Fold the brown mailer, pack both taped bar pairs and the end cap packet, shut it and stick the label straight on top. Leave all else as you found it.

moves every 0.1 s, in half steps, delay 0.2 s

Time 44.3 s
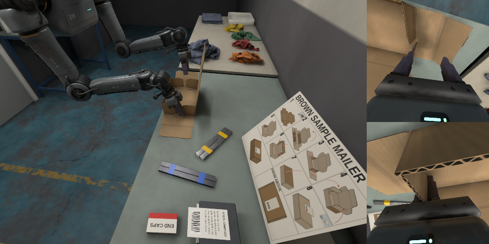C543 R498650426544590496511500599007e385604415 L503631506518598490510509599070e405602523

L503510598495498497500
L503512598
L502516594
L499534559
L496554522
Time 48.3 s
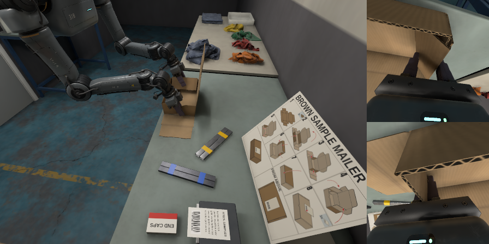C543 R498651426544590496511499599007e385604415 L500642488546589495510501599044e399604540

L495524518
L495518512
hold
hold
L494506508501500502469
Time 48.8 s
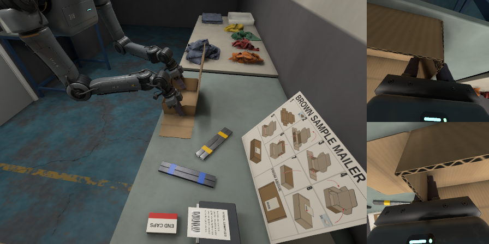C543 R498651426544590496511499599007e385604415 L500647490550587494510501599042e397604544

hold
hold
L495500507502500499500
L495502504
L495510504
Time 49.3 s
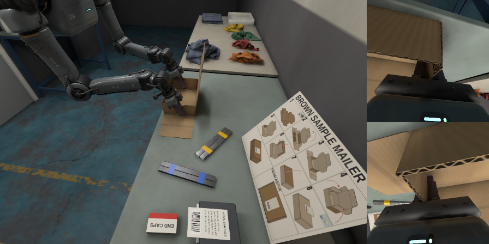C543 R498651426544590496511499599007e385604415 L500648490549587494510501599016e396604543

L495518504
L494526505
L493532504
L491538502
L490540504
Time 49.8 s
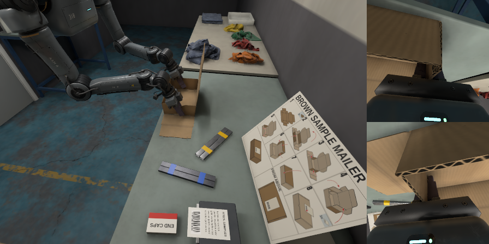C543 R498651426544590496511499599007e385604415 L500648491550586495510501600015e397604544

L489542502
L489544502
L489546502
L489546502
hold
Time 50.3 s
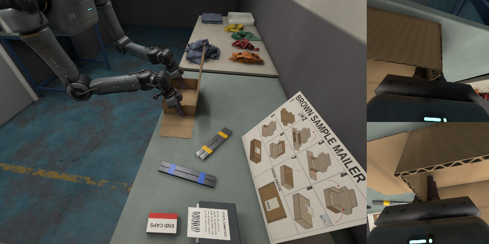C543 R498651426544590496510499599007e384604415 L500649491549587495509500600014e397604543

hold
hold
L489546502
hold
L489548502
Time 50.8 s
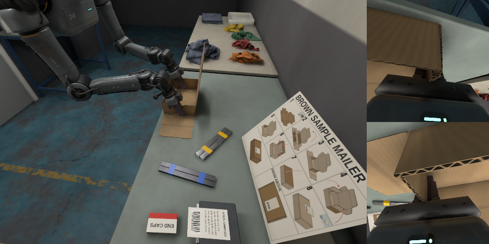C543 R498651426544590496511499599007e384604415 L500650491548588495509500600014e397604543

L489550502
hold
hold
hold
hold
